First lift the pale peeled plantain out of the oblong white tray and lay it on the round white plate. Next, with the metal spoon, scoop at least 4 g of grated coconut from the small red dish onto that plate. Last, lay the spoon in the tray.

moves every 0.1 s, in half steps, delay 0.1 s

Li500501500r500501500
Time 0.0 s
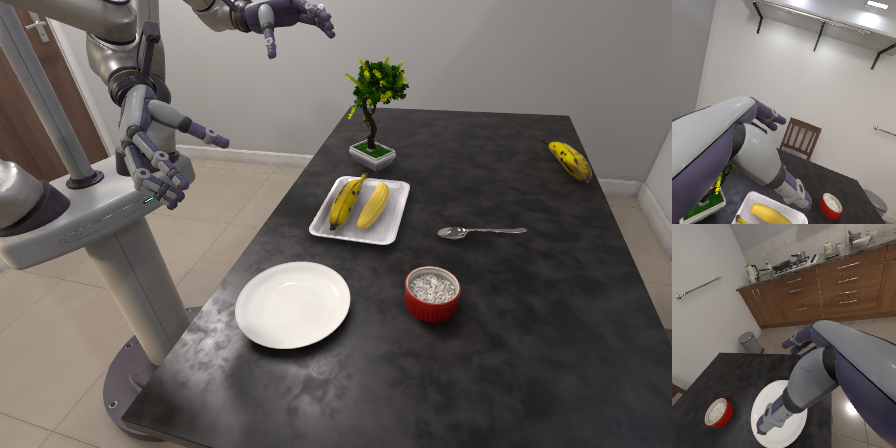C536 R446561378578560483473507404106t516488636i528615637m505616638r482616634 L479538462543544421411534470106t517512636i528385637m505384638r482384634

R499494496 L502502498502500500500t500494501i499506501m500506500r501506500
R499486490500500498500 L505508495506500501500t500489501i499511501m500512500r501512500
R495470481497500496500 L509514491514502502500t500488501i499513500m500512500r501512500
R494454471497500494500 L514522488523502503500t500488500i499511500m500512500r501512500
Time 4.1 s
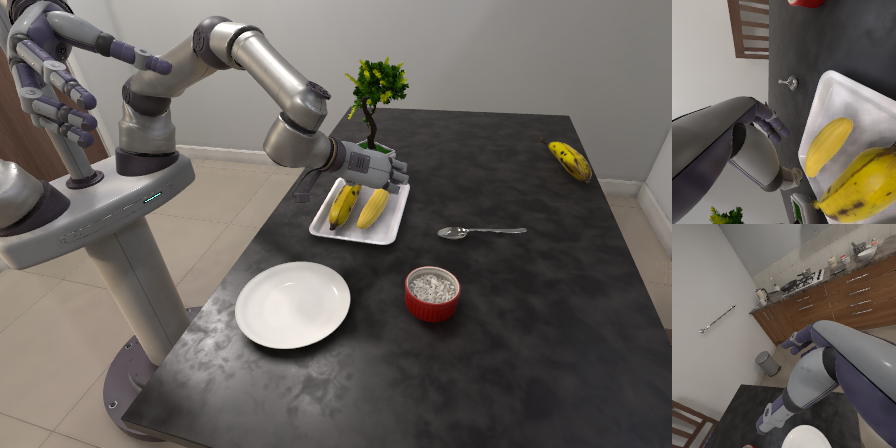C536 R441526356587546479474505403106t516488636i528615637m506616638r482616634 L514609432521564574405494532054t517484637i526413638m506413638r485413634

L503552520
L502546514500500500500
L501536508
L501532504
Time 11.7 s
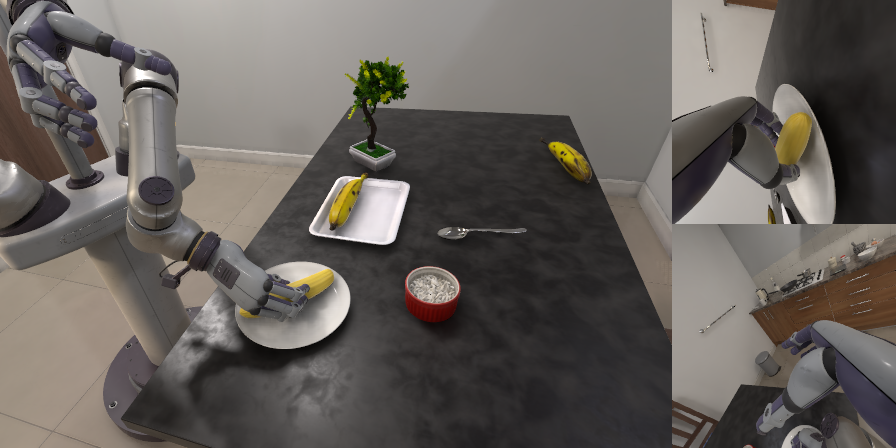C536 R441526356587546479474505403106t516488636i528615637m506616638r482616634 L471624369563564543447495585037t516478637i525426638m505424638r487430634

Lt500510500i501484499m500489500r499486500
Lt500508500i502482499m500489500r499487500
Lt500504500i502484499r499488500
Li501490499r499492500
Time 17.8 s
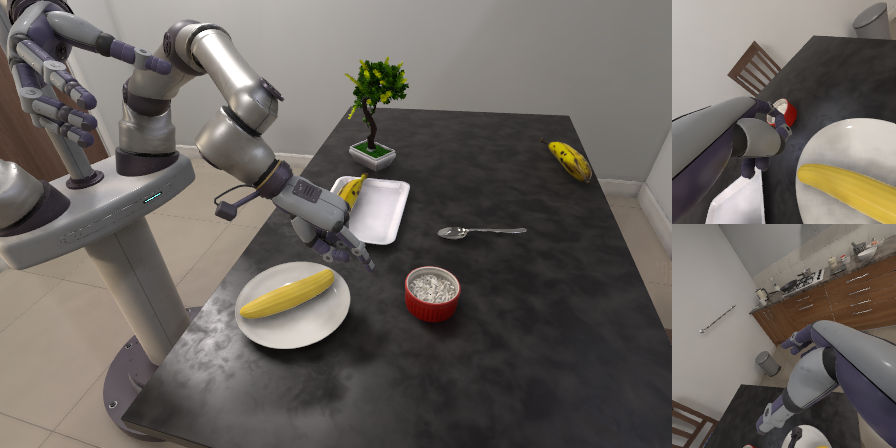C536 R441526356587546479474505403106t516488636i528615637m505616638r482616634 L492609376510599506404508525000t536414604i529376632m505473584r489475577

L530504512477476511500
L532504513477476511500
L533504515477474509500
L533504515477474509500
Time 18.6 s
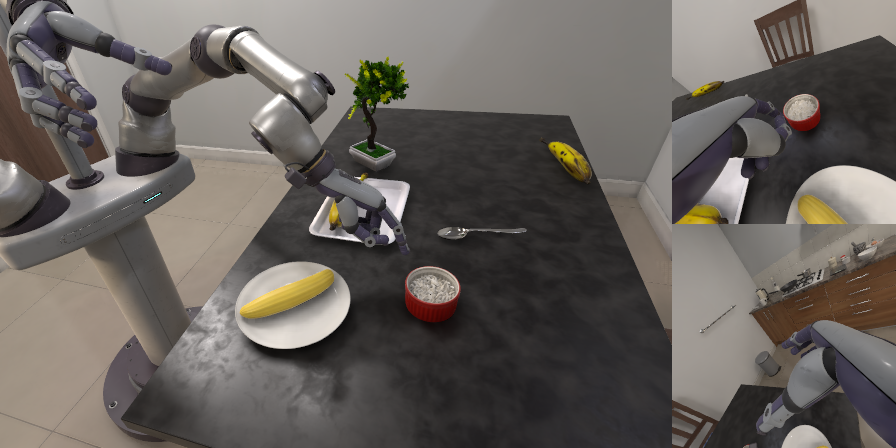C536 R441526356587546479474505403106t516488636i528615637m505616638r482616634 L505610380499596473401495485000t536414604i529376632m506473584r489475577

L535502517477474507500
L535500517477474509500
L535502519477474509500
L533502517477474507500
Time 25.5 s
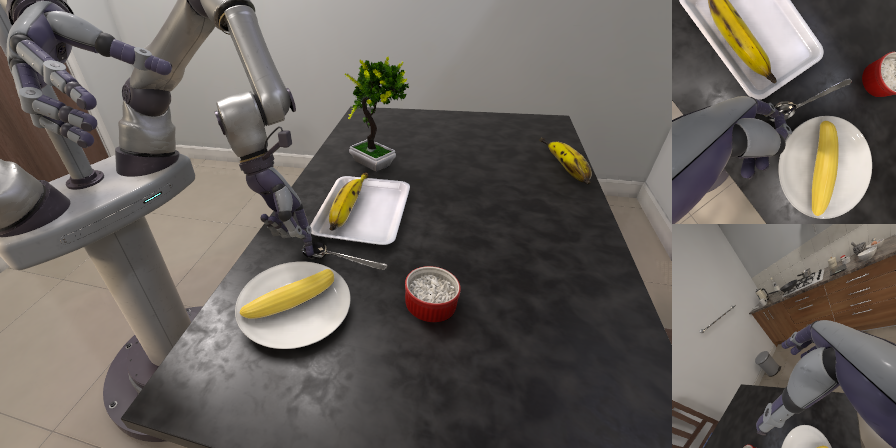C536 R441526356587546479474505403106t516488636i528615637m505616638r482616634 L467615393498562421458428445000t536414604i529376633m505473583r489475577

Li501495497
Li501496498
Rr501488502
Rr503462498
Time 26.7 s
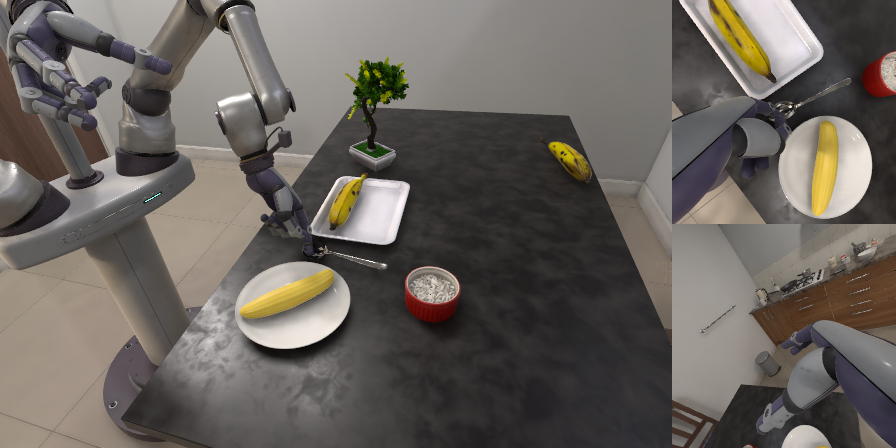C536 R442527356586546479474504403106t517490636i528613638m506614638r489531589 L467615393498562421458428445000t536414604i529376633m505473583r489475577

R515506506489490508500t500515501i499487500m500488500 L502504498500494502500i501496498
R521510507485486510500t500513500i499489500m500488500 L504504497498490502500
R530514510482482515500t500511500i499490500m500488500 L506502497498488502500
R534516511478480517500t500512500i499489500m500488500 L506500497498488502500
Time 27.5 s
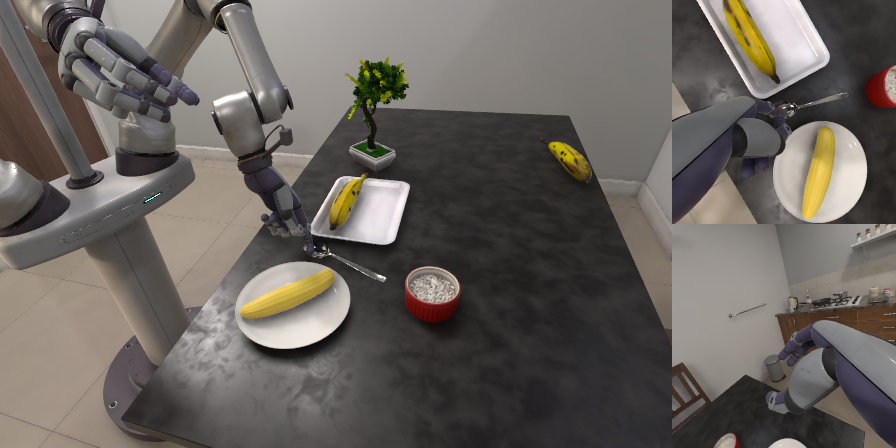C536 R454533360579560486503473404048t517520637i525584638m506583638r489531588 L468613392506562422466427440000t536414604i530372631m505473583r489475577

R532520513474478516500t500509500i499486500m500488500 L502452502i500503502
R532520513474478516500t500510500i499493500m500495500 L503442506500498500500i500503502
R530520514474478516500t500503500i500495500m500495500 L503436520500494502500i500502501
R531520516476478516500t500504500 L506438538503492504500
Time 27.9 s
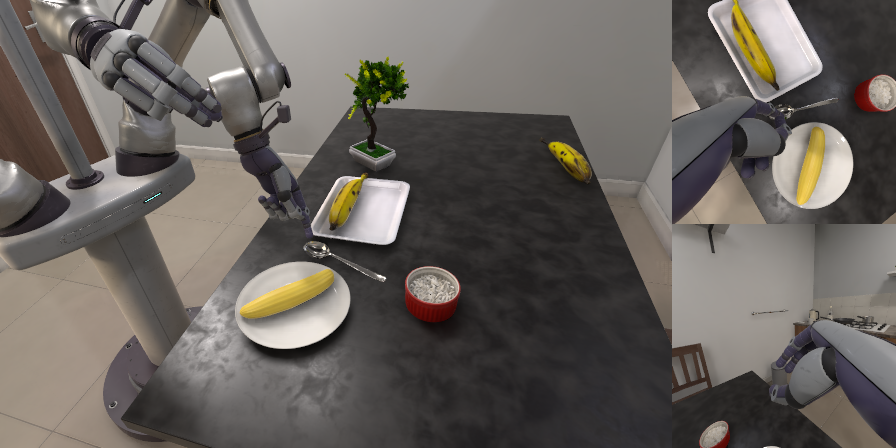C536 R461538363573567486524457413027t517530637i524572638m506573638r489531588 L469601394507562422468427440000t536414604i529375633m506473583r489475577

R531522516476478516500t500502499i500497499m500497499 L511446559505488505500
R529524516474480516500t500501500i500499500m500499500 L516456579505482507500
R527522516474480516500t500502500 L518472592507480509500
R527522516474478516500t500501500 L519490598507480509500
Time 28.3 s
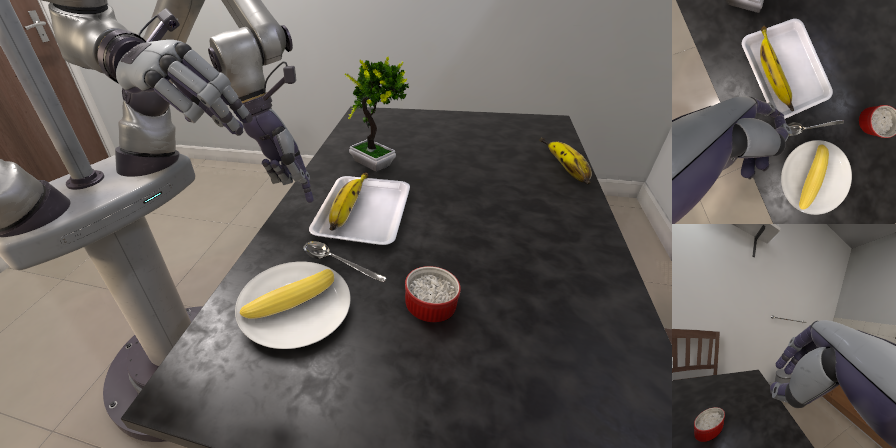C536 R467543367566574484543446428023t517531637i524571638m506571638r489531588 L472591411514565426479429433000t536414604i529376633m505473583r489475577

R528524514472478514500 L518502594507480509500
R527526516474480514500 L516512579507482507500
R527528516476478514500 L513516557505486505500
R527530518478476513500 L508512539503490504500
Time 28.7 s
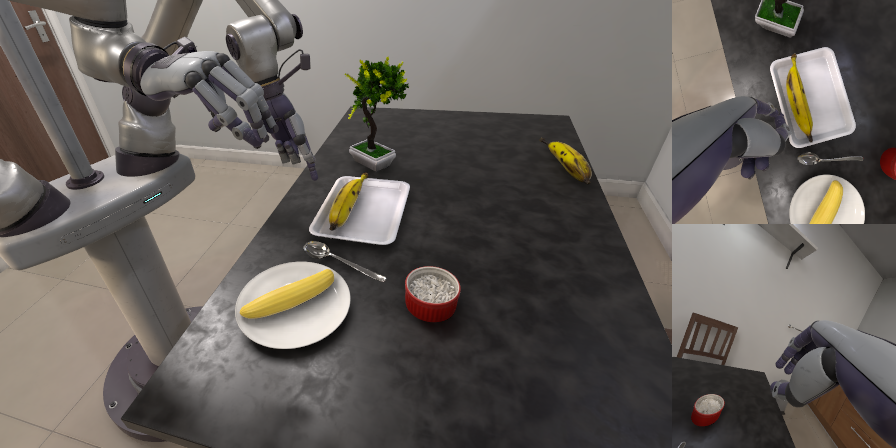C536 R473549370560577479560439448022t517532637i524571638m505571638r489531588 L476593428519569431492431428000t536414604i529376633m506473583r489475577

R527532516485474510500 L505506519
R529536518491470507500 L501504508502498502500
R529538516501466506500
R529538516509466503500
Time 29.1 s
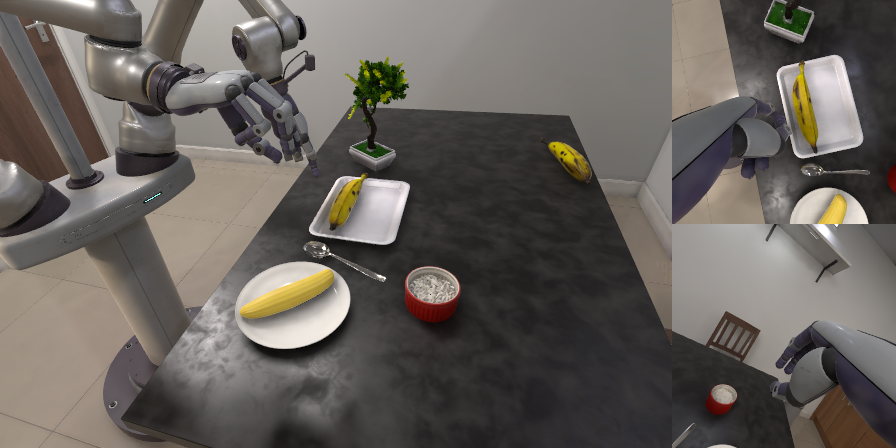C536 R479557374559580487574441468022t517532637i524571638m505571638r489531588 L477594431520570432495431427000t536414604i529376633m505473583r489475577

R522530511510474501500
R513524508508482501500
R507522503509486503500
R509516505508488501500
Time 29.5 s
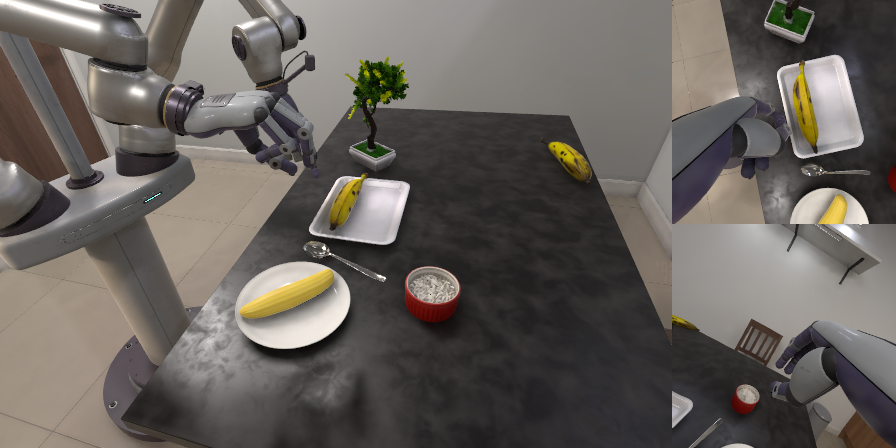C536 R482563377558581501579444476022t517532637i524571638m505571638r489531588 L477594431520570432495431427000t536414604i529376633m506473583r489475577

R511508504506488497500
R513510506508486497500
R517528508510478497500
R522540513512470496500
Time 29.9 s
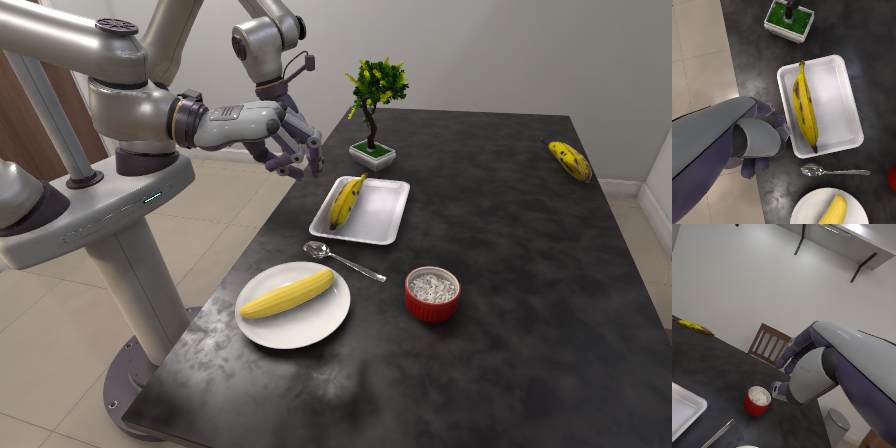C536 R485567379559580513581444483022t517532637i524571638m506571638r489531588 L477594431520570432495431427000t536414604i529376633m505473583r489475577

R522546513508466497500
R520546515499468496500
R519544517491470495500
R517540516483474494500
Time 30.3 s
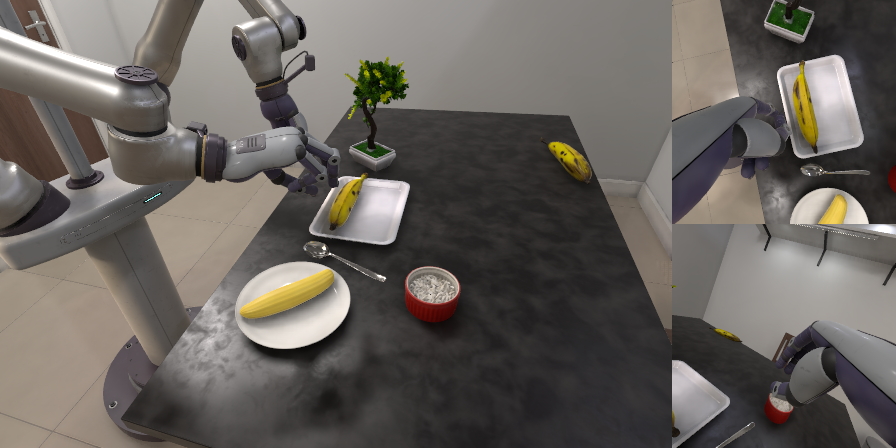C536 R489577383556579526581442503022t517532637i524571638m506571638r489531588 L477594431520570432495431427000t536414604i529376633m505473583r489475577

R515538516477476495500
R513534516471478494500
R513534516469480493500
R511536517471480492500
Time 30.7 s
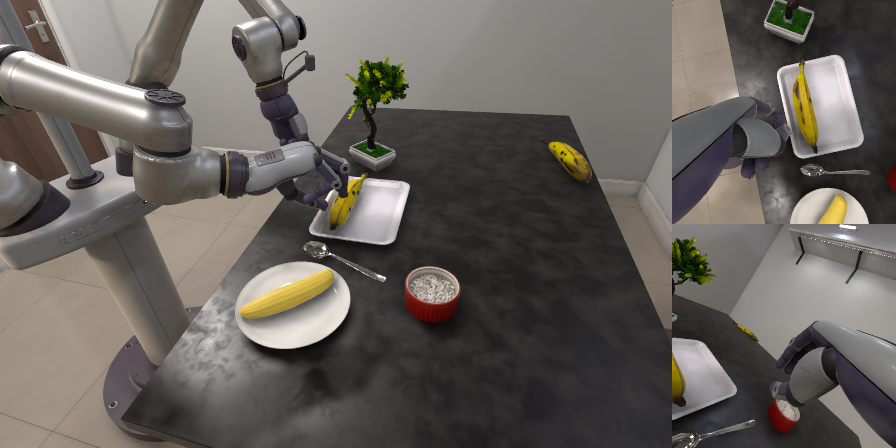C536 R492585386555581519576442529022t517532637i524571638m505571638r489531588 L477594431520570432495431427000t536414604i529376633m506473583r489475577

R511536517471478494500
R508536515471478494500
R508538515471478492500
R508536513471480492500
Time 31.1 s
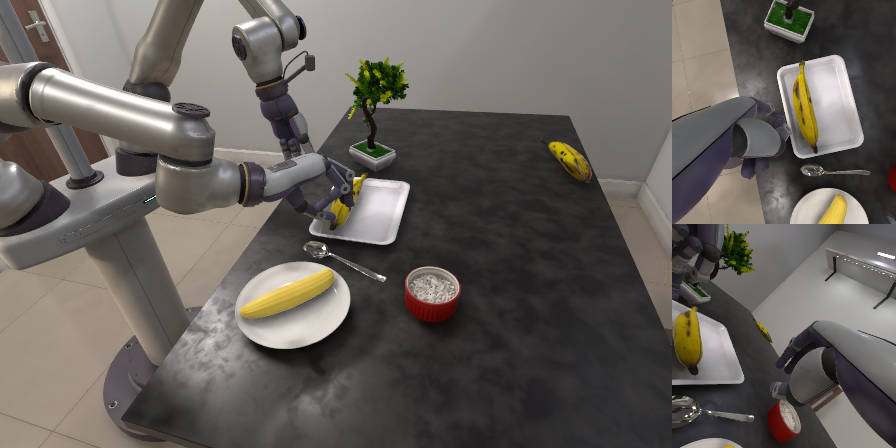C536 R495593389557582510566448554022t517532637i524571638m506571638r489531588 L477594431520570432495431427000t536414604i529376633m506473583r489475577

R506538515471478492500
R506538515471478492500
R506538515473478494500
R504538516473478494500
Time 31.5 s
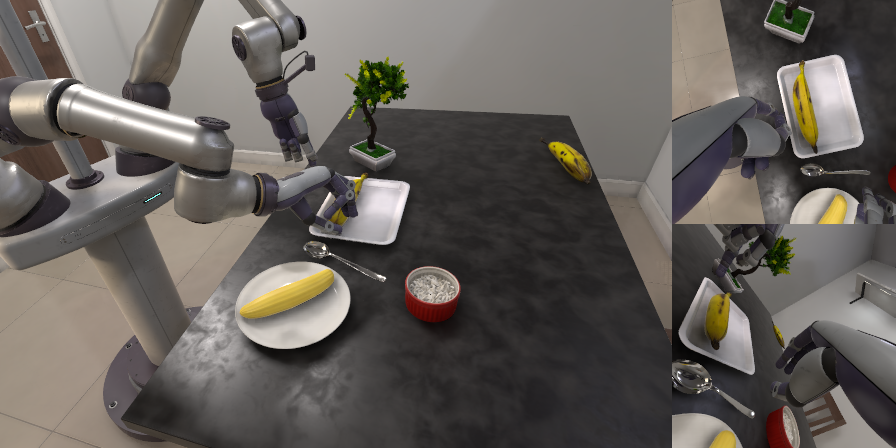C536 R496601392560580501553459574022t517532637i524571638m505571638r489531588 L477594431520570432495431427000t536414604i529376633m506473583r489475577

R504538514473476492500
R504538514473476492500
R502540514473476492500
R502538514474476492500
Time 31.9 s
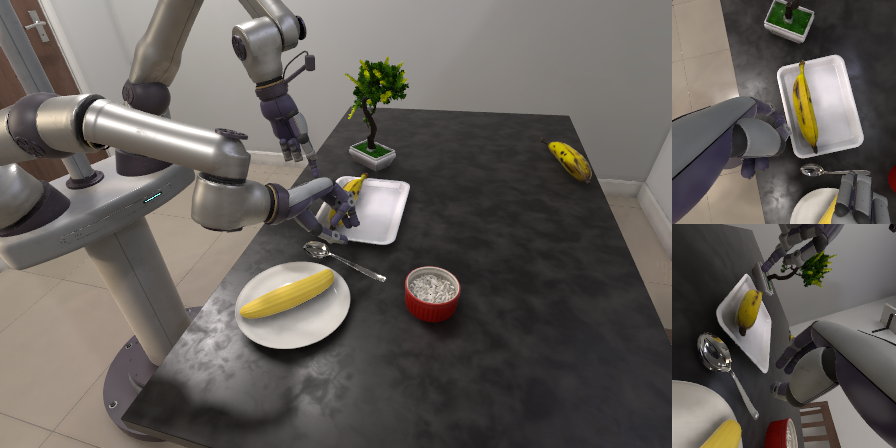C536 R497610395565576496535474590022t517532637i524571638m506571638r489531588 L477594431520570432495431427000t536414604i529376633m506473583r489475577

R501534510477480493500
R499530508479482495500
R501520506485486496500
R501514504491492497500
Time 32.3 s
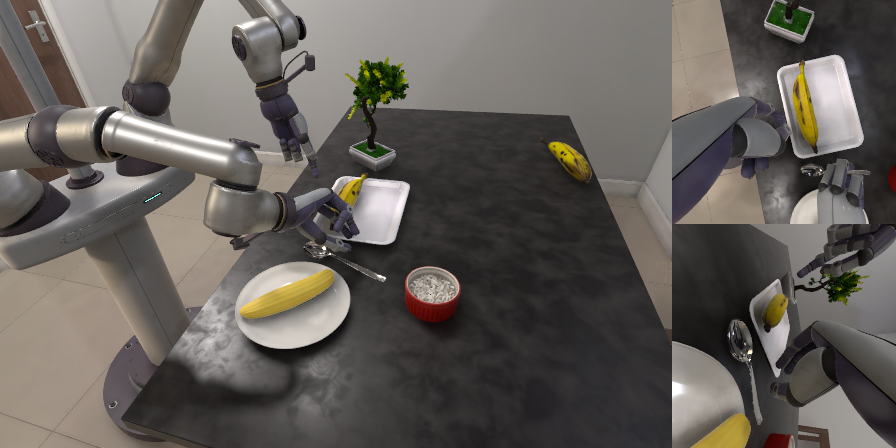C536 R498616397569572494522487597022t517532637i524571638m505571638r489531588 L477594431520570432495431427000t536414604i529376633m505473583r489475577

R500506502
hold
hold
hold
R498500498500504502500
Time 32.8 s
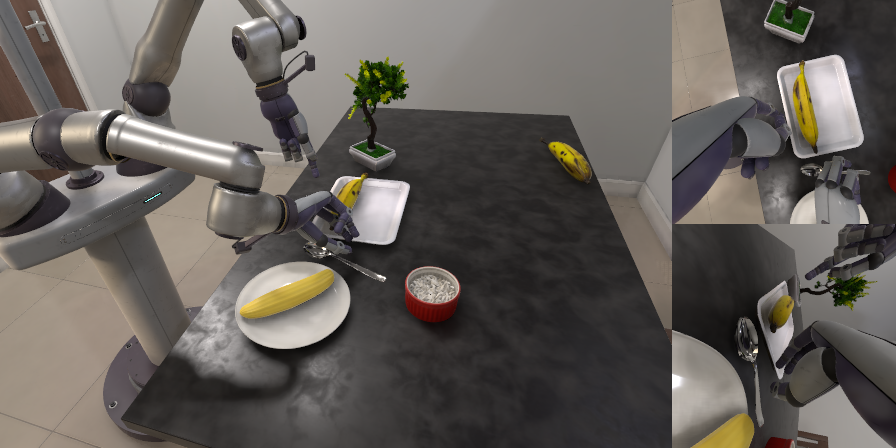C536 R498617397570572494520488597022t517532637i524571638m505571638r489531588 L477594431520570432495431427000t536414604i529376633m505473583r489475577

R496500499500508502500
R493500497501514504500
R493500493501518506500
R491500493501520508500
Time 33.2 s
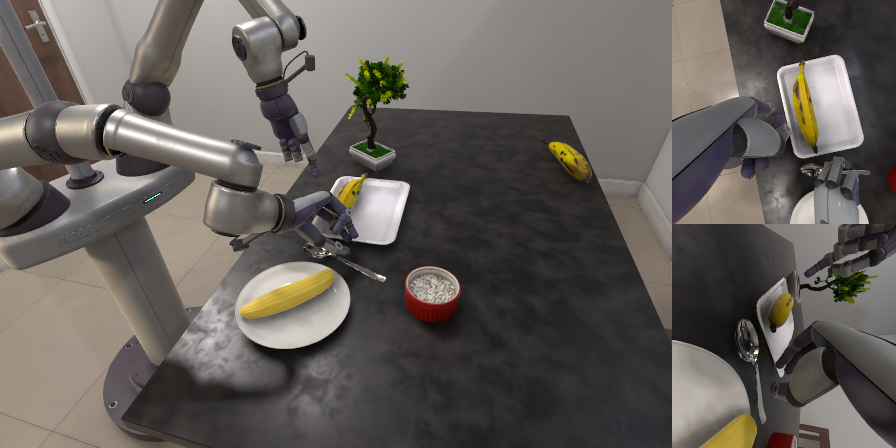C536 R496617396567573489529488595022t517532637i524571638m506571638r489531588 L477594431520570432495431427000t536414604i529376633m505473583r489475577

R491502493501520508500
R493506493501516506500
R495514495501512504500
R498518498
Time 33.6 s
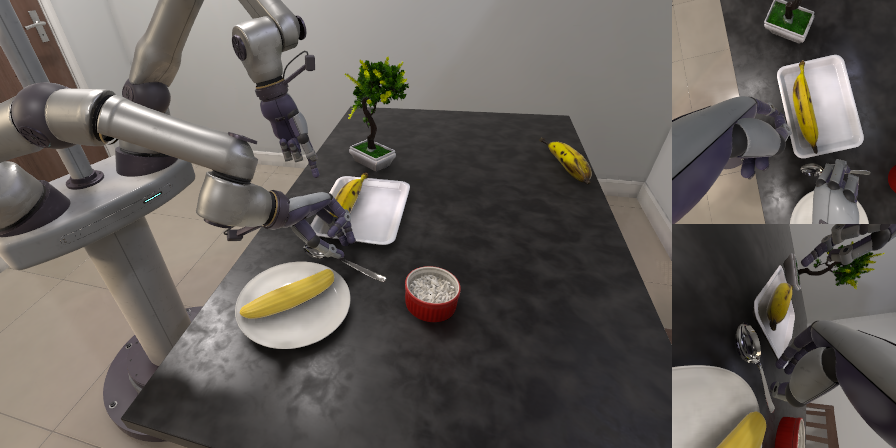C536 R495618394561577481541489590022t517532637i524571638m505571638r489531588 L477594431520570432495431427000t536414604i529376633m506473583r489475577

R500522500
R502522502
R503518506
R503512508
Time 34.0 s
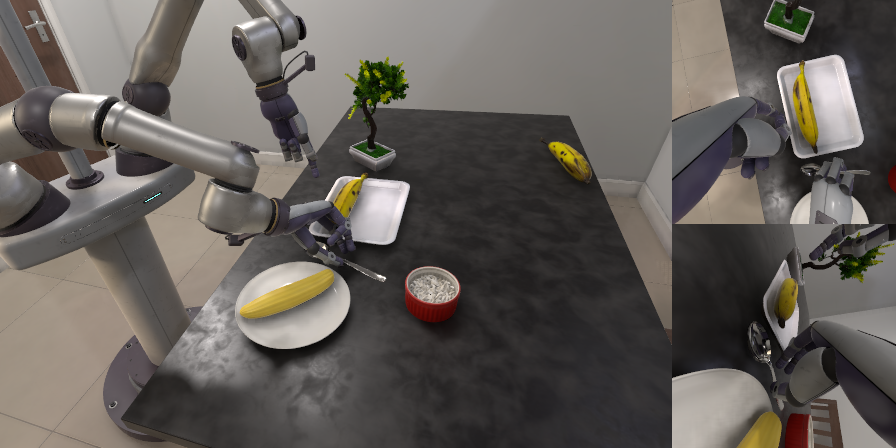C536 R495623394561577480543489590022t517532637i524571638m506571638r489531588 L477594431520570432495431427000t536414604i529376633m506473583r489475577

R505510505
R505508505
hold
R500504502
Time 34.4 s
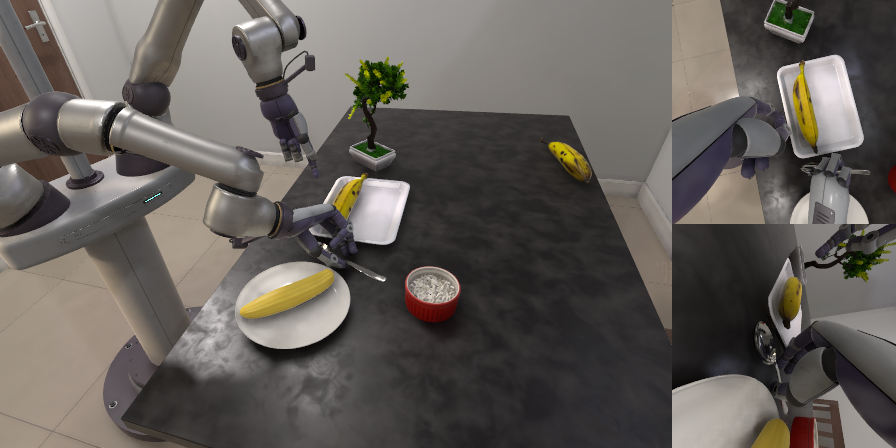C536 R496625396561577480543489590022t517532637i524570638m505571638r489531588 L477594431520570432495431427000t536414604i529376633m506473583r489475577

Ri500501500
hold
hold
R500502500i500502500
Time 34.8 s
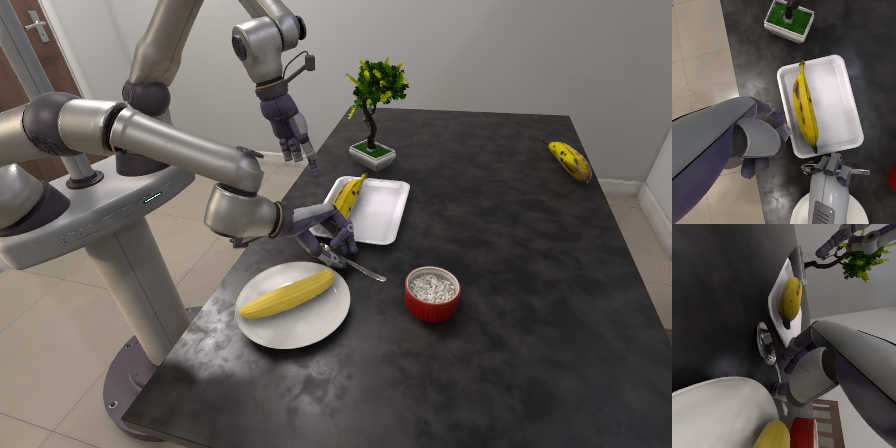C536 R496625396561577480543489590021t517532637i524570638m505571638r489531588 L477594431520570432495431427000t536414604i529376633m506473583r489475577

R500500500t500502500i500497500m500497500
Rt500504500i500495500m500495500
Rm500495500
Rt500504500i499494500m500494500
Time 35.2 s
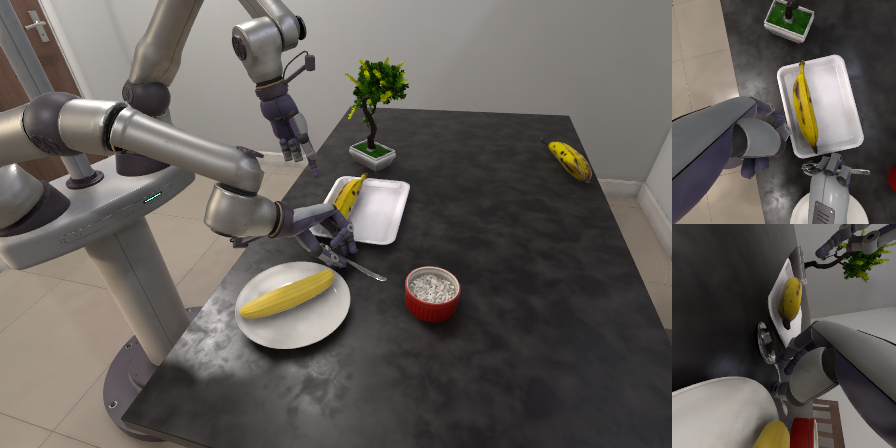C536 R496625396561577480543489590016t517535637i524567638m506567638r489531588 L477594431520570432495431427000t536414604i529376633m505473583r489475577

Rt500504500i499494500m500494500
Ri499494500m500494500
Rt499504500i499493499m500494499
R500502500t499504500i499494499m500495500
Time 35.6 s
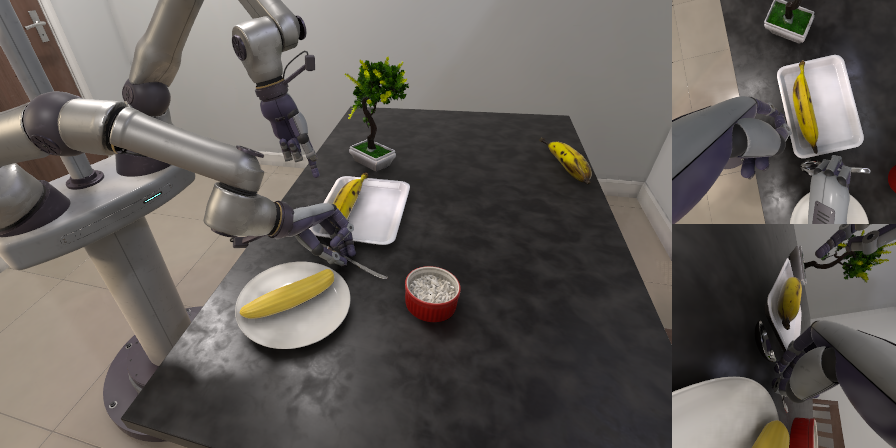C536 R496624396561577480543489590005t517539637i523561638m506560638r489531588 L477594431520570432495431427000t536414604i529376633m506473583r489475577

Rt500502500i500497499
Rt501511496i499493497m500496497r500500498
Rt503522491i499488495m500491494r500498495
Rt504530485i499483492m500487491
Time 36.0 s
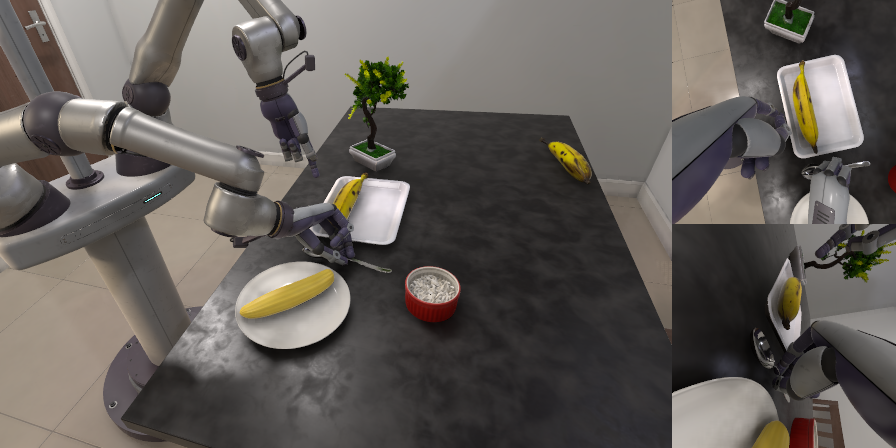C536 R496624396561577480543489590000t517542636i523559638m506556637r489531587 L477594431520570432495431427000t536414604i529376633m506473583r489475577

Rt504527487r500499495
Rt501519492i499487495m500492496r500499495
Rt500516494i499489496m500493497r500499495
Rr500499495
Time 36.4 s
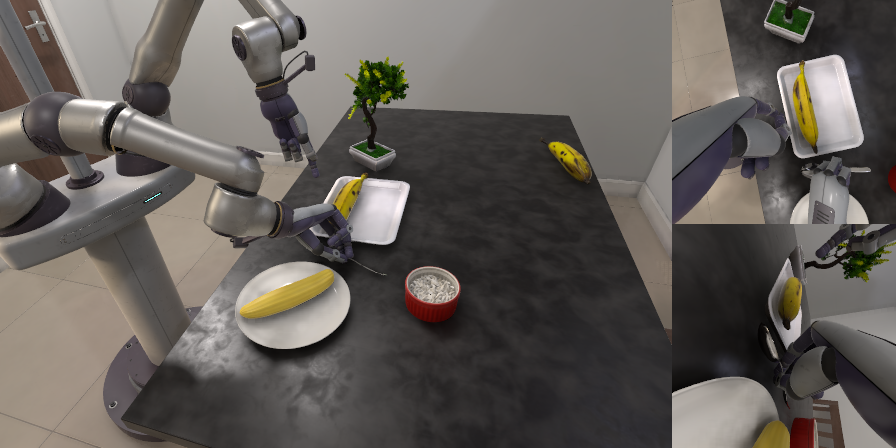C536 R496625396561577480543489590000t518545635i523557637m506554635r489529581 L477594431520570432495431427000t536414604i529376633m505473583r489475577

Rt501520491i499488494m500493496r500499495
Rt501524489i499486494m500492495r500499495
Rt500518492i499490495m500495497r500500495
R500500500t500517493i499490496r500500496
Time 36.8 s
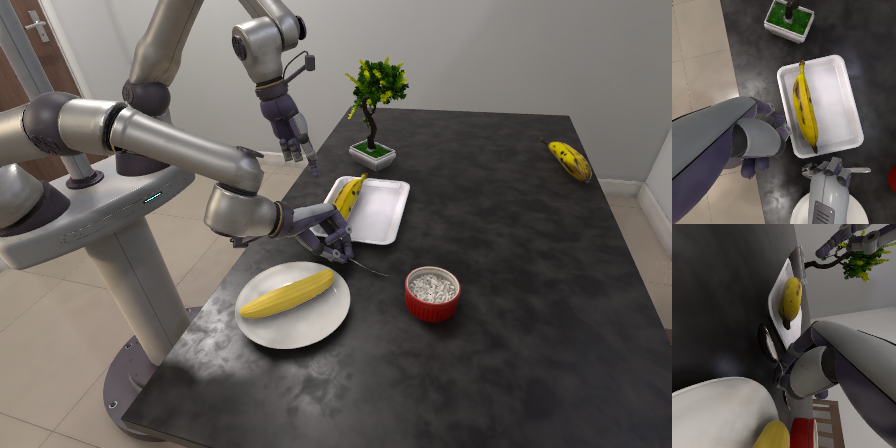C536 R496625396561577480543489590000t518545635i523556637m505553635r489527574 L477594431520570432495431427000t536414604i529376633m505473583r489475577

R500498500r500500497
R500492500r500500498
R498482502t499518493i499489496
R496470503m500494498
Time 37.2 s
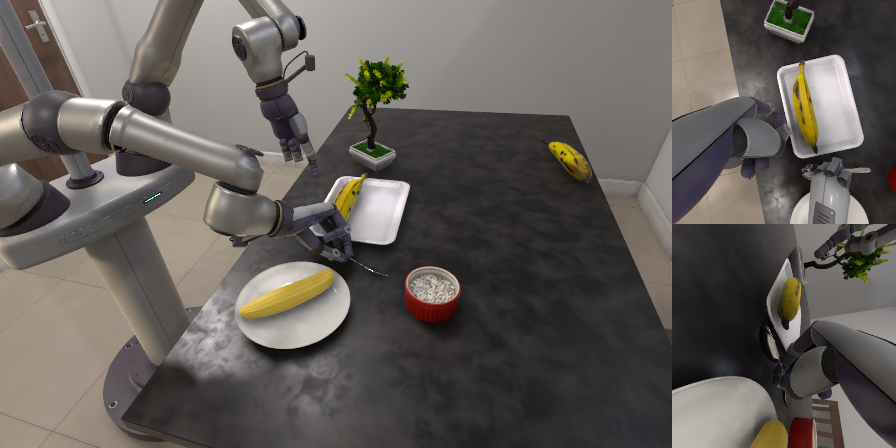C536 R495623396561577480543489590000t518545635i523557637m506554635r489528571 L477594431520570432495431427000t536414604i529376633m506473583r489475577

R492456503500498498500m500494497
R486446504i499488495m500493497
R483440507500498498500t499519492
R485442506500498498500
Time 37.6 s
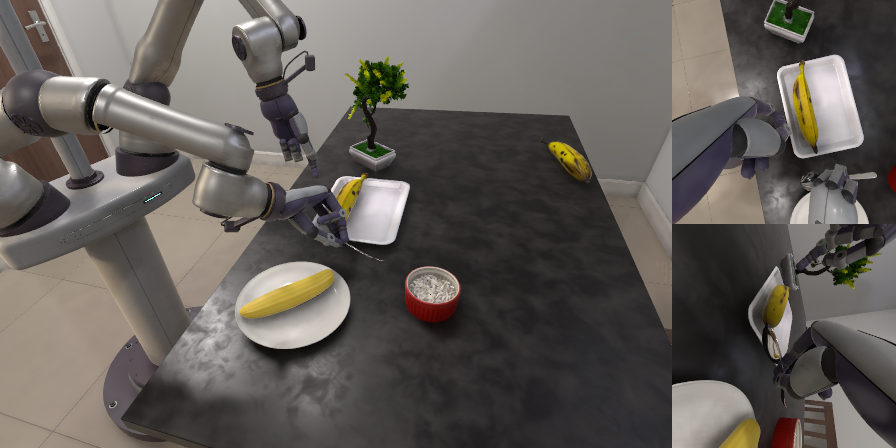C536 R493612397562576481541489590000t518545636i523556638m506553636r489528571 L477594431520570432495431427000t536414604i529376633m506473583r489475577

R489456506500498498500
R492472503500498498500
R496486501
R498494500
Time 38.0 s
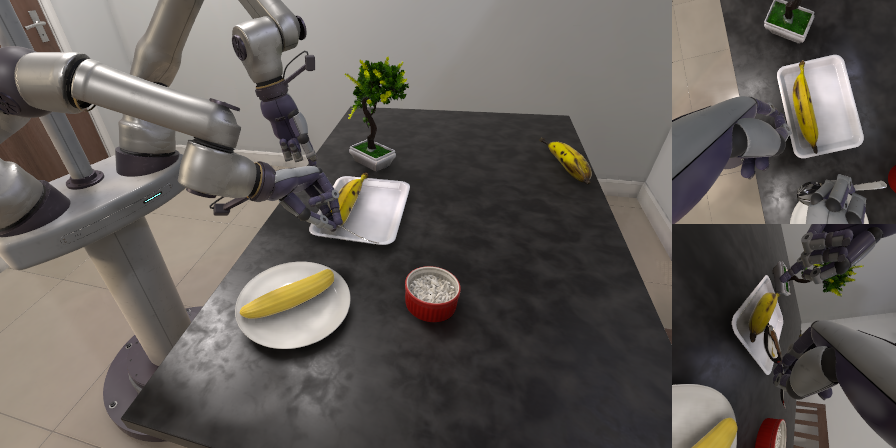C536 R491605398564575481540488591000t518545636i523556638m506553636r489528571 L477594431520570432495431427000t536414604i529376633m505473583r489475577

hold
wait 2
Lt500507509i500501501m500498506
Lt497529525i500504502m500489524r500499502
Lt490567535i499507504m500455549r500497506
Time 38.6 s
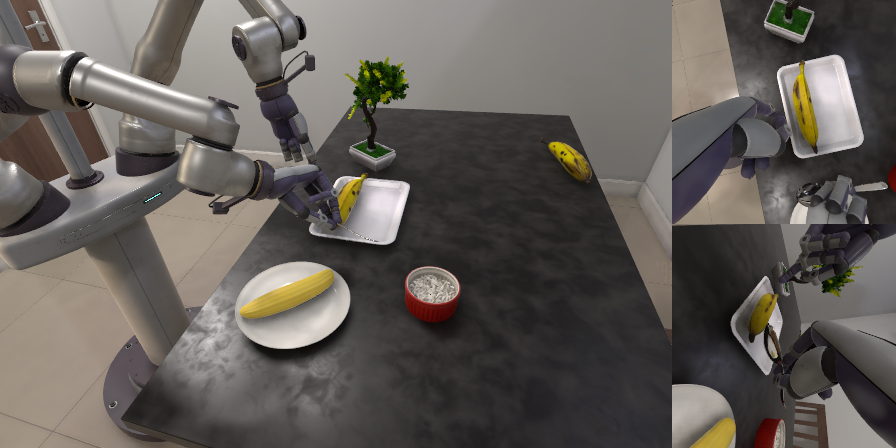C536 R491605398564575481540489591000t518545636i523556638m505553636r489528571 L477594431520570432495431427000t536422614i529377634m505470591r489475577

Lt484578525i499508503m500424547r500495509
Lt485567509m500424529r500495509
Rt498519492 Lt489541497i500503501m500451507
Lt494521495m500480499
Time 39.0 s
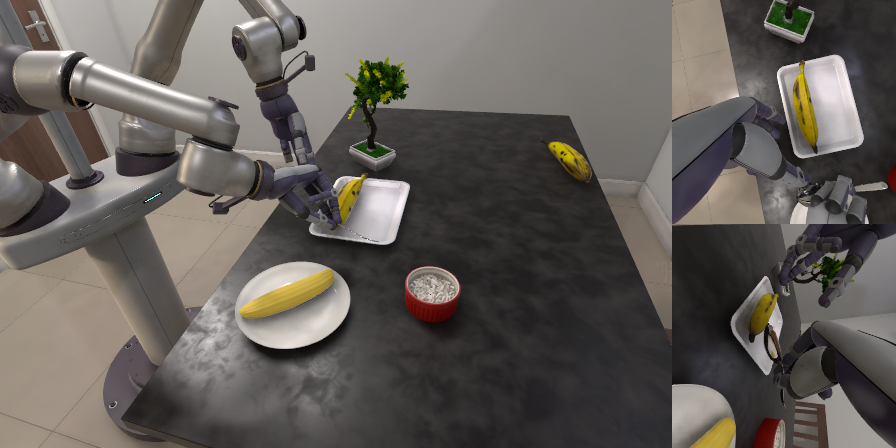C536 R491605398564575481540489591000t518545636i523556638m506553636r489528571 L477594431520570432495431427100t519503638i528385637m505390639r489470587

Lt497509497
Lt499504499
hold
hold
R496500501502496500500 L502500500501500496500t500492501i499506501m500503500
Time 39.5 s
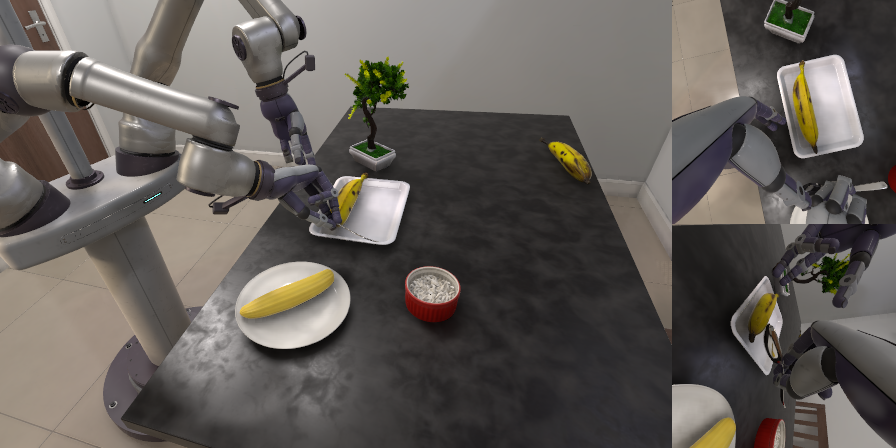C536 R491605398564575481540489591000t518545636i523556638m506553636r489528571 L477594431520570432495431427106t517513636i528385637m505384638r489469588

R492498501504494497500 L502500498502502490500t500486501i499512501m500509500
R488494500509490493500 L501500494502502484500t500485501i499514501m500512500
R482490501515484490500 L503500493503502477500t500488500i499511500m500512500
R476490500518480487500t498521491i499487495 L505502491502504469500t500488500i499511500m500512500
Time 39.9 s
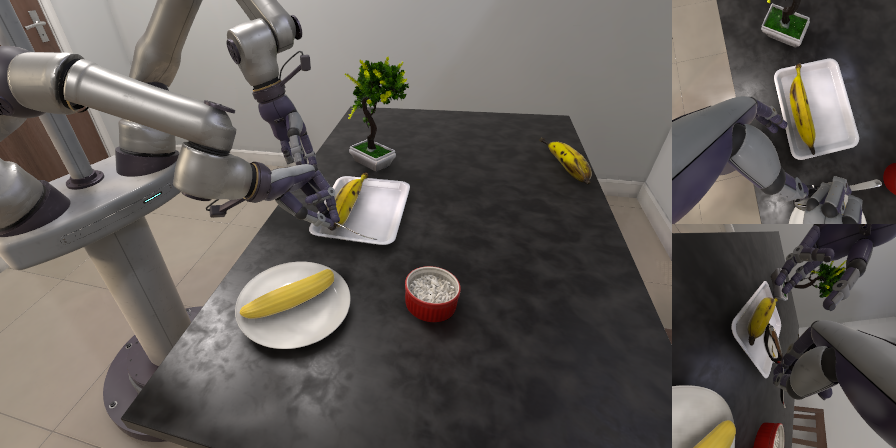C536 R489604398567573489534483592000t518545636i523556638m505553636r489528571 L477594430526569432487433427086t517498637i527398638m505394638r489469588

R474488502520476485500t499524489i499486494m500491496 L505502491499504466500t500486500i499510500m500512500
R474486502520476485500t499527487i499484493m500490495 L506502489495506466500t500486500i499511500m500512500
R474486502520476485500t500528486i499483492m500489494 L508502489491508469500t500488500i499511500m500512500
R474488502522476485500t500529486 L508502489488510472500t500491500i499511500m500512500
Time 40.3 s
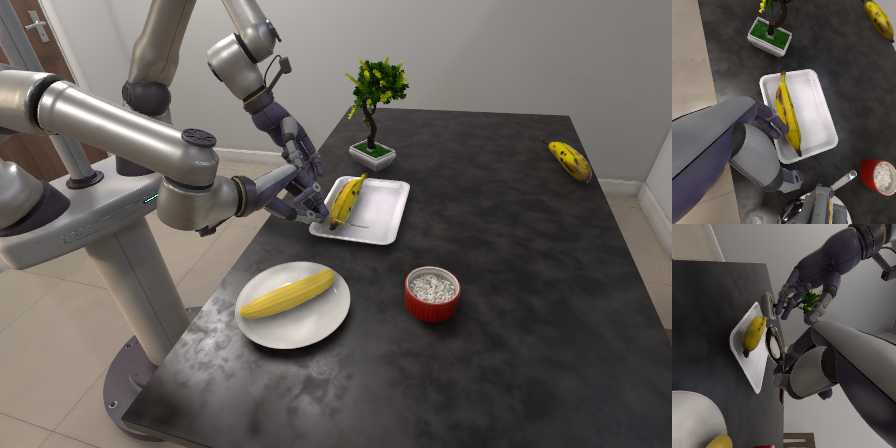C536 R484600400575565510516467593000t518545636i523556638m506553637r489528571 L479594428539559429467437429057t517483637i526411638m506409638r489469588

R474490502522476487500 L509502491484512476500t500492500i499512500m500512500
R474490502522476487500 L511502490480514485500t500493500i499506500m500511500
R476490502522476485500 L513502490477514493500t500498500i499506500m500505500
R476490502520476485500 L515502490476514502500t500501500i500502500m500501500
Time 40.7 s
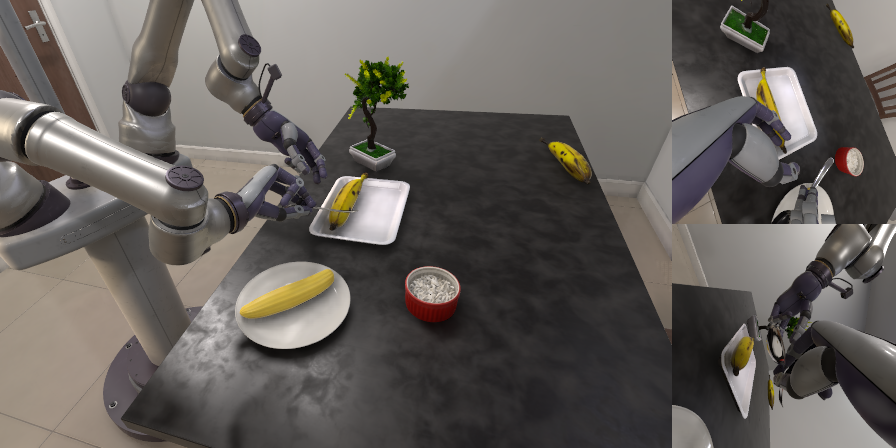C536 R478597401578553534495452588000t518545636i523556638m505553637r489528571 L482594425538543418452434443034t517473637i525423638m506423638r489469588

R476492502520476485500 L515502490475514510500t500497499i500504499m500502499r500500499
R478492503518478487500 L515504492476512518500t500498500i500501500m500502500r500500501
R482494503515482490500 L513502492477512522500t500497499i500502499m500502499r500500499
R488494502511488492500 L515502492475514524500t500494499i500503499m500503499r500501496
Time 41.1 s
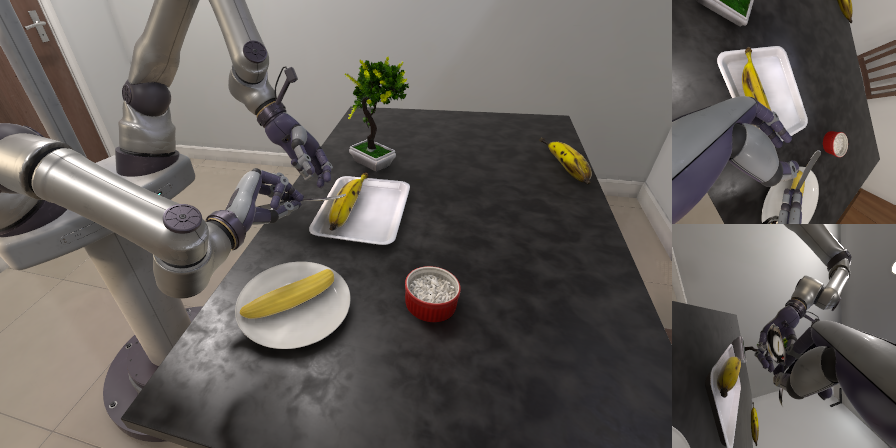C536 R473595403575539553475442578000t518545636i523556638m506553637r489528571 L484594422526529408454420461030t517472637i525426638m505425638r489469588

R492498501507492495500t498526488i499484493m500491495 L515502492475514524500t500500501i500499500m500499500r500499500
R496500501506496497500t497520492i499488495m500494497 L515502492477514522500t500502501m500499501r500500501
L515502490475516520500
L514504488475518520500t500501500
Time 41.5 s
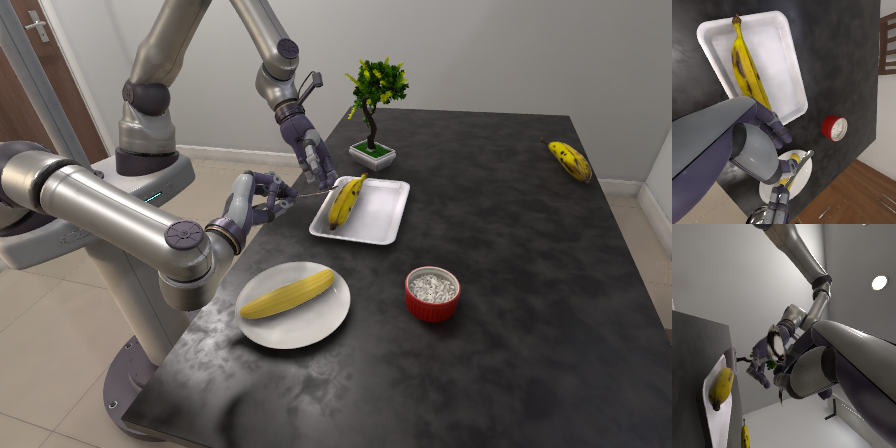C536 R471594403574533559469439573000t517545636i523556638m505553637r489528571 L486594420513515402466408481030t517471637i525425638m505425638r489469588

L515504490475518520500
L513502492478518515500
L513502492480514513500
L507502493485510510500
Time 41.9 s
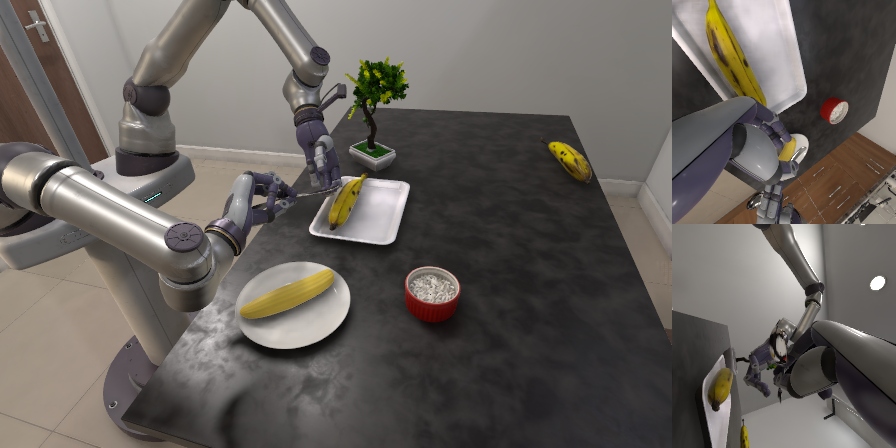C536 R471594403574533559469439573000t517545636i523556638m506554637r489528571 L489594417499499400478402502030t517472637i525425638m505425638r489469588

L506502497491508505500
hold
hold
hold
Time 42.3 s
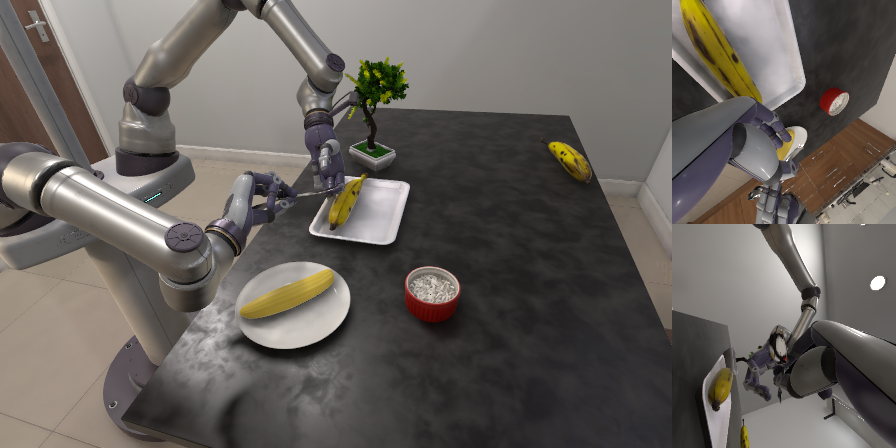C536 R471594403574533559469439573000t517545636i523556638m505554637r489528571 L489594417494493400482402508030t517472637i525425638m506425638r489469588

hold
L498502498500496502500t500498500i500501500m500501500
L497502494501492504500t500492498i500503499m500504498r500500499
L495504493501490508500t500497500i500502500m500502500r500500501
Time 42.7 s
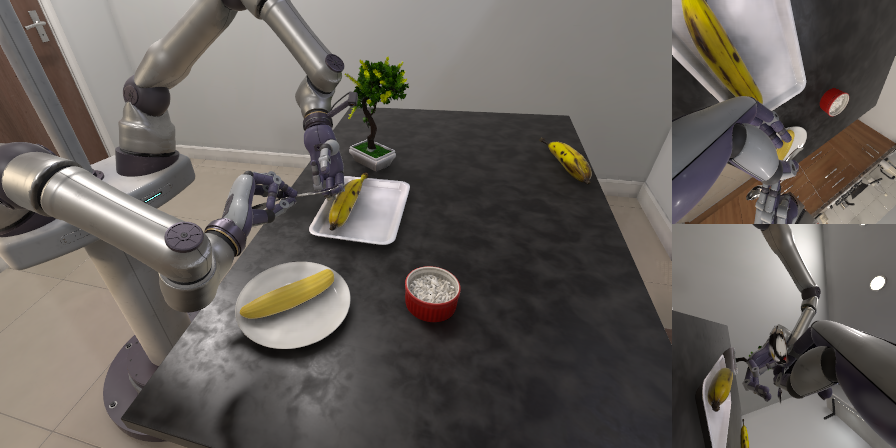C536 R471594403574533559469439573000t517545636i523556638m505554637r489528571 L489594416497493400483402508027t517469637i525426638m506426638r489469588

L493504491501488508500t500495499i500502499m500502499r500500499
L494504487501488506500t501491498i500505499m500504499r500501496
L497502482501492506500t500501500i500500501m500500501r500499500
L499502480t500496499i500502500m500502500r500500499
